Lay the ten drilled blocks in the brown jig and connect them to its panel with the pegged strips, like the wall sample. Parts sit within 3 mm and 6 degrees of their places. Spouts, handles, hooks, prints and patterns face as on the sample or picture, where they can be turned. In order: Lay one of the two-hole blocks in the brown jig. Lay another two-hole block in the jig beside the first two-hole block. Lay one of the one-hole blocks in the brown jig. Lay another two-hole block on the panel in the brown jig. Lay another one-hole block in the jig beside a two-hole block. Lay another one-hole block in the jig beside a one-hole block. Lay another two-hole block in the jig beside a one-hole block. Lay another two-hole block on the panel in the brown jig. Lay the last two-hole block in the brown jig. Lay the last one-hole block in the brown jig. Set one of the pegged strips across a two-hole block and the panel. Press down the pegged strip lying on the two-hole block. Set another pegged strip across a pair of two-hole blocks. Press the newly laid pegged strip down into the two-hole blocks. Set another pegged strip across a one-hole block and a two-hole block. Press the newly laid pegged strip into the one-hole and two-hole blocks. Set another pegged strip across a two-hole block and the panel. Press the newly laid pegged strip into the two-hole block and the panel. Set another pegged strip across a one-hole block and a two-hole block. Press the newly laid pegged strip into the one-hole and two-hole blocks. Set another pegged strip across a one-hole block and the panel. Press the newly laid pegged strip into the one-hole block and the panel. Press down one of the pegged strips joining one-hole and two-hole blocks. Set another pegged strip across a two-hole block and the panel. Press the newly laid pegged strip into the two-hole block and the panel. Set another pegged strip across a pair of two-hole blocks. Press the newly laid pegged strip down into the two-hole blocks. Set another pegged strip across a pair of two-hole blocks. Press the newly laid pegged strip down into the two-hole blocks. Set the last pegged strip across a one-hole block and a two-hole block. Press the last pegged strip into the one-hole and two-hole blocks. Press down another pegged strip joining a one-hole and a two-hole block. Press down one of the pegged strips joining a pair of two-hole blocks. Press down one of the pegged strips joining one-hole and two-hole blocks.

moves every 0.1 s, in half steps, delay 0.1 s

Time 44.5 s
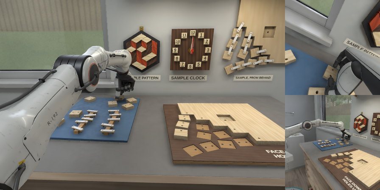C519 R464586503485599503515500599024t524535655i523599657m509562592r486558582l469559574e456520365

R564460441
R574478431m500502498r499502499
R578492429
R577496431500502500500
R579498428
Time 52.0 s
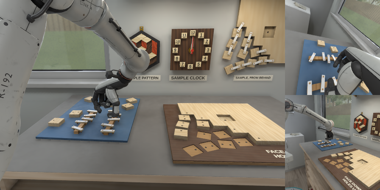C519 R451582426489599490419497559028t523532654i523602657m509561605r486557594l470556585e456479329

R393498507502470501500
R394500509502470501500
R393498507500470500500
R395500507500470500500
R395502507502470501500
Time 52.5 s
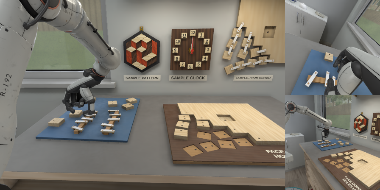C519 R425582428493599488407498536028t523532654i523602657m509562605r486557594l470556585e448481334

R404504506502474501500
R425508505502480501500
R452516503500486500500
R477516500502492501500
R493506499
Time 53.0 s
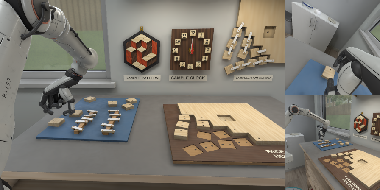C519 R402585430498599487401499513028t523532654i523602657m509562605r486557594l470556585e440487342

R500498497500500503500
hold
hold
R495508496497500500500
R491516495496500499500
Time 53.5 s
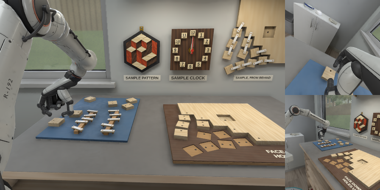C519 R402586430496599487401498513028t523532654i523602657m509562605r486557594l470556585e440487343

R491520498
R497514498
R500508497
R501506498
hold
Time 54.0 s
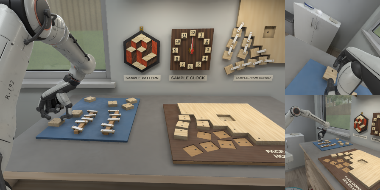C519 R400590429497599485401499513028t523532654i523602657m509562605r486557594l470556585e439489344

R501500498
Rt500505500i500497500
Rt501507500i501495500
hold
Rt500500499i500499500
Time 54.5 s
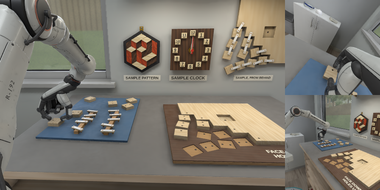C519 R400590430497599485401499513023t524536655i523600657m509562605r486557594l470556585e439489345

Rt500503499i501496498m500500499r500500499l500500499
Rt500506498i501493497m500500496r500500496l500500496
Rt500508498i501491497m500500495l501500496
Ri501491497m500500495r500500496l501501496
Rt500509497m500500495r500500496l501501496
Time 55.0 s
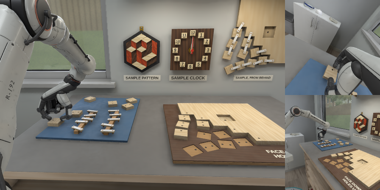C519 R400590430497599485401499513024t524535655i524599657m509562601r486557590l470556581e439489345

Rt501509497m500500496r500500496
Rm500500496r500501496l500501497
Rm500500496r500501496l500501497
hold
R502498497m500500496r500501496l500501497
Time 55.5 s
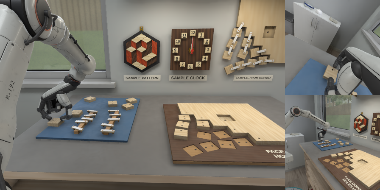C519 R400590430497599485401499513024t524535655i523599657m509562594r486557584l470558576e439489345

hold
Rm500501497r499502498l500501498
hold
Rm500502498r499502499l500501499
hold
R502490497r500502499
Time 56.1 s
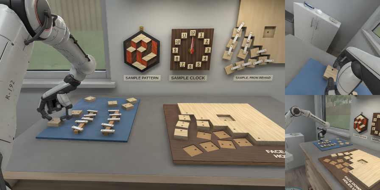C519 R400590429497599485401499513025t524535655i523599657m509563589r486560580l469559573e439489345

R502472497500502500500
R519456495500508500500
R551450489500520500500
R582458483500530500500
R600472479499534502500
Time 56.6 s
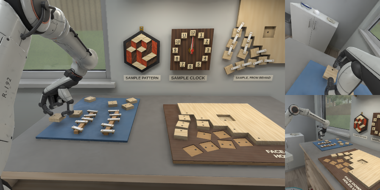C519 R405583429496599486402499520025t524535655i523599657m509564589r486561580l469560572e441484340

R606488479499532502500
R608498478500532500500
R606500479500534497500
R604498477500534497500
R607498477500534497500
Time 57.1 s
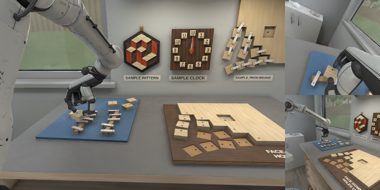C519 R436580423490599488415498553025t524535655i523599657m509564589r486561580l469560572e452476325

R610498477498534499500
R607498477498532499500
R606498479500532497500
R606498479500534497500
R606498479500534497500
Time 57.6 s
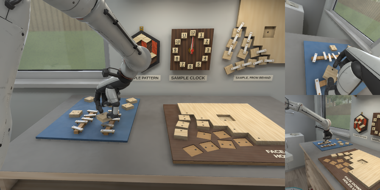C519 R462579418486599491434498575025t524535655i523599657m509564589r486561580l469560572e457473318

R607500477500534497500
R605500476500534497500
R607498477500534497500
R603498479500532497500
R604498480500532497500
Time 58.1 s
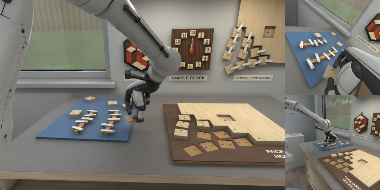C519 R494579412484599496464498593025t524535655i523599657m509564589r486561580l469560572e464473313

R607498480500534497500
R603498479500534497500
R606500479500534497500
R606500479500534497500
R604498480500534497500
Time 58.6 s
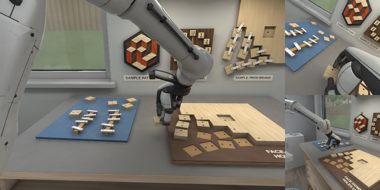C519 R520579407483599500493498600025t524535655i523599657m509564589r486561580l469560572e470474311

R603498479500534497500
R603500479501534496500
R602504480501534496500
R590508482500530497500
R572516485500526497500
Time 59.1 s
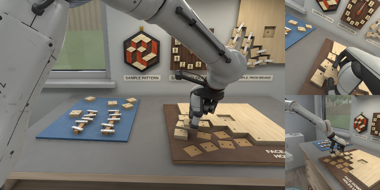C519 R552580402484599506527499596025t524535655i523599657m509564589r486561580l469560572e480479311

R542524492501518496500
R517522498501510496500
hold
hold
R497498500
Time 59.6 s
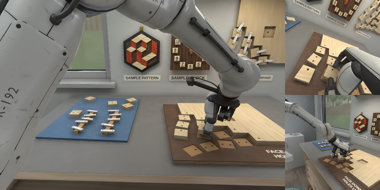C519 R560585400486599508538498592025t524535655i523599657m509564589r486561580l469560572e483480311

hold
hold
hold
R496498502
hold
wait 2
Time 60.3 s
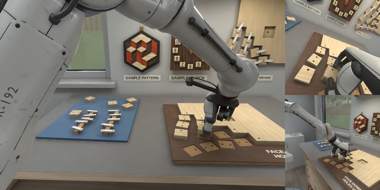C519 R560585400486599508538498592025t524535655i523599657m509564589r486561580l469560572e482480311

R497510500499500502500t499509497
R497518500498500503500
R497520500
R498512499
R497508498
R498506499
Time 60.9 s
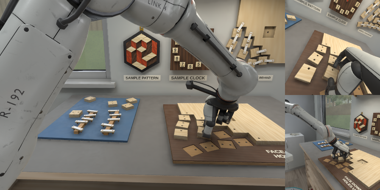C519 R560589401485599506538500592025t523535655i523599657m509564589r486561580l469560572e484482312

R498504499
hold
hold
hold
Rt501507498i501493498
